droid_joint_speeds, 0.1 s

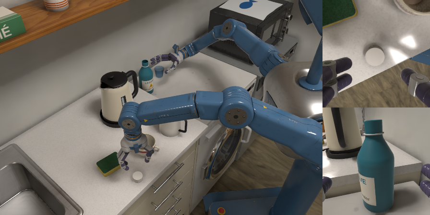R joints 118 74 59 58 -75 -43, 549 -595 129, 85 52 -11, 53 -85 -1, 114, tips 0 -66 145, 12 65 147, -12 65 147. L joints 120 -15 46 8 -72 24, 683 77 161, -1 0 -100, -97 -23 1, 62, tips 0 40 146, 12 -38 146, -12 -39 147. Torso joints 734. Camera 633 733 1015, -5 -74 -67, -100 7 -1

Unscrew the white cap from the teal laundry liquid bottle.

done
